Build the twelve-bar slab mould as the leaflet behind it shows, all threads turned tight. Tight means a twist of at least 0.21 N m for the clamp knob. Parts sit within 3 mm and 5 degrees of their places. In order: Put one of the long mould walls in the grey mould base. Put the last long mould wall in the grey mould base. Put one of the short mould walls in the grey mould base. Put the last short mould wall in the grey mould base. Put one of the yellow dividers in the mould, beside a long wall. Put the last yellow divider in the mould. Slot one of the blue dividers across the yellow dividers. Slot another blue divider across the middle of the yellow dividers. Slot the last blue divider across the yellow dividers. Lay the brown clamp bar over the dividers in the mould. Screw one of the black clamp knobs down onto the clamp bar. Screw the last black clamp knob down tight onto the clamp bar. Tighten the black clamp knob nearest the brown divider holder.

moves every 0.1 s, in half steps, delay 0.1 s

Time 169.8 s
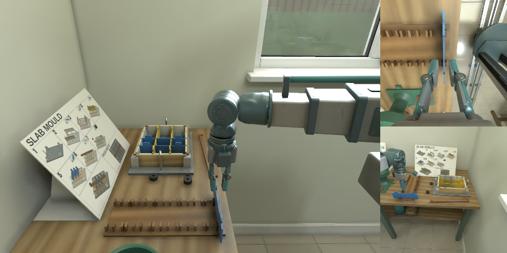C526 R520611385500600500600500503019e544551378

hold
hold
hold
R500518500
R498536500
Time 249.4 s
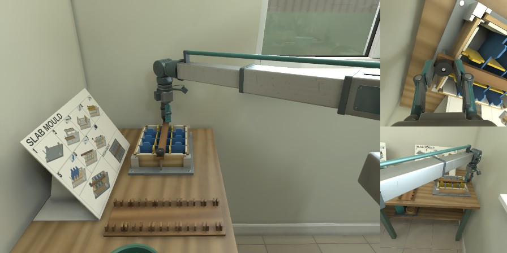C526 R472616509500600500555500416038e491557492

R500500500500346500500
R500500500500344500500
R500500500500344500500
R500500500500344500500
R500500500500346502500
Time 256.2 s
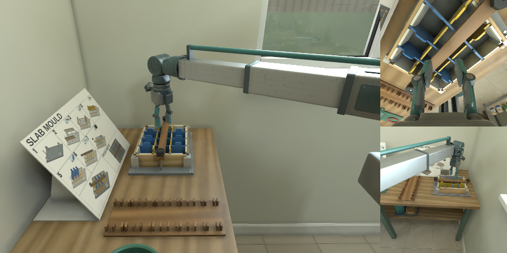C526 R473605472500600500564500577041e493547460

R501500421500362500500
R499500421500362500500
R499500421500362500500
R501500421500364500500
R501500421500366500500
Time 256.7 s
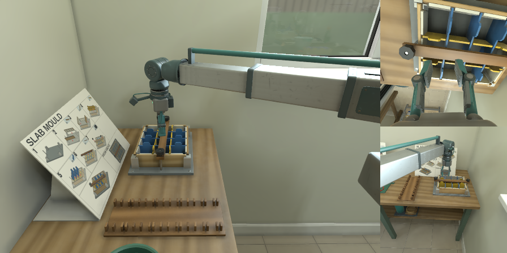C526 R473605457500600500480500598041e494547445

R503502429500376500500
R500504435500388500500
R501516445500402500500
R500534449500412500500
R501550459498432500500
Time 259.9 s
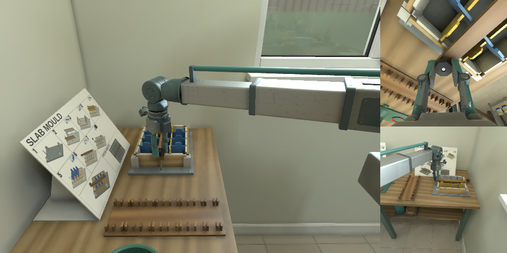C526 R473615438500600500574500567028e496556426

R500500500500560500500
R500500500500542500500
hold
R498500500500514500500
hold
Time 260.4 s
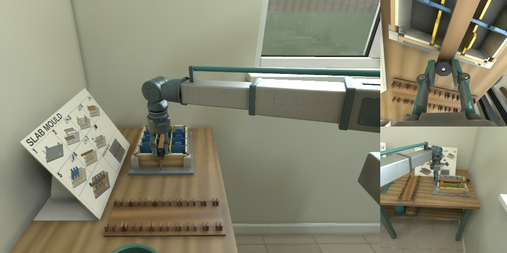C526 R473616437500600500593500536029e496556426

hold
hold
R500500502500504500513
hold
hold
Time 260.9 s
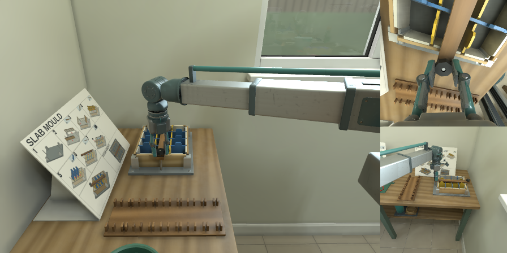C526 R473616437500600500594500534030e496557426

R500500500
R500490498
R500474498
R502448498
R504426497
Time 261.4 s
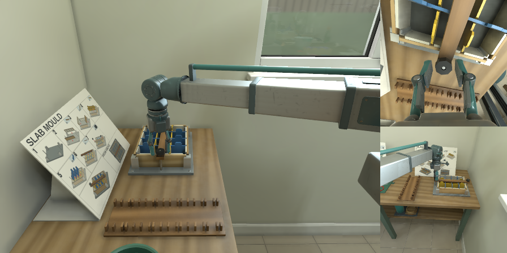C526 R473614438500600500595500533042e496555426

R515416493
R530416485
R551420476500500500540
R569426466500500500540
R581430460500500500540
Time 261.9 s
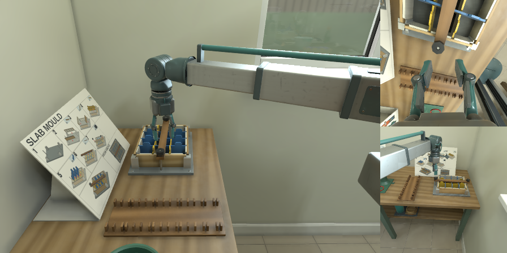C526 R479596435500600500595500533046e500541424

R584434458500500500540
R575442463500500500534
R558454470
R538470482
R519486491
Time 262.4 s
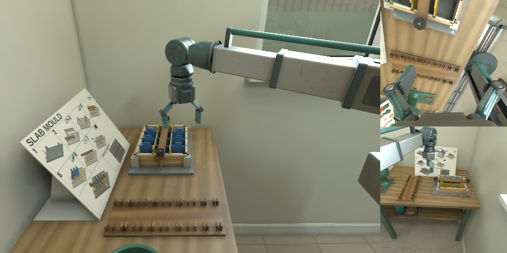C526 R493585428500600500595500532096e516530417

hold
hold
hold
R500500500
hold
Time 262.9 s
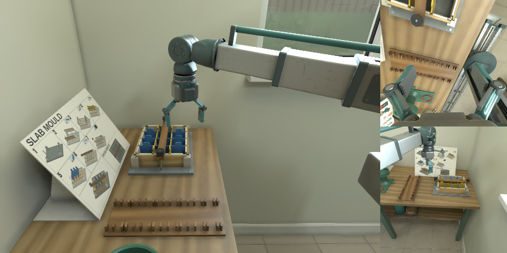C526 R496583427500600500595500532096e518528416

hold
hold
hold
hold
hold
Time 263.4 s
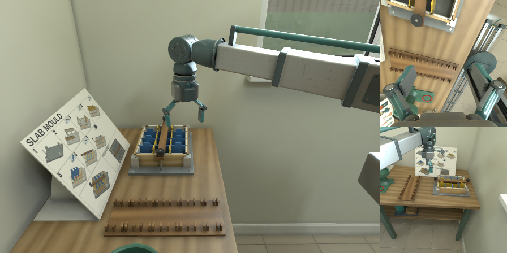C526 R496583427500600500595500532096e518528416

done
